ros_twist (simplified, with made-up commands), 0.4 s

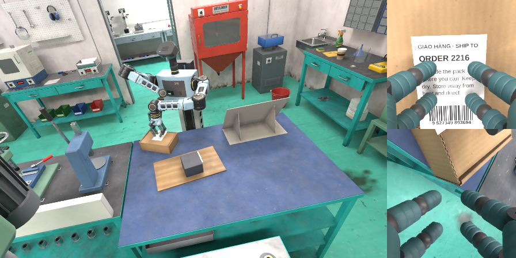R 374 -92 121, 59 -25 -76, 70 -31 64, 17, tips 18 -17 131, 19 17 131, -19 17 131, -19 -17 131. L 487 8 88, 17 1 -99, 2 -100 0, 29, tips 18 23 131, 19 -22 131, -19 -23 131, -19 22 131. Base. Camera 1442 748 936, -73 -35 -58, -34 93 -13

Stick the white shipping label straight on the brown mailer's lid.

right_twist: {linear: {x: 0.001, y: 0.000, z: 0.000}, angular: {x: 0.00, y: 0.00, z: 0.00}}
right_gripper: {position: 0.018}
right_thumb: {thumb_x: 0.000, thumb_y: 0.000, thumb_z: 0.000}
right_index: {index_x: 0.000, index_y: 0.000, index_z: 0.000}
right_middle: {middle_x: 0.000, middle_y: 0.000, middle_z: 0.000}
right_ring: {ring_x: 0.000, ring_y: 0.000, ring_z: 0.000}
left_twist: {linear: {x: -0.039, y: 0.077, z: 0.137}, angular: {x: 0.00, y: 0.00, z: 0.00}}
left_gripper: {position: 0.036}
left_thumb: {thumb_x: 0.000, thumb_y: 0.007, thumb_z: -0.001}
left_index: {index_x: 0.000, index_y: -0.009, index_z: 0.000}
left_middle: {middle_x: 0.000, middle_y: -0.008, middle_z: 0.001}
left_ring: {ring_x: 0.000, ring_y: 0.011, ring_z: 0.000}
cmd_vel: {linear: {x: 0.000, y: 0.000}, angular: {z: 0.000}}
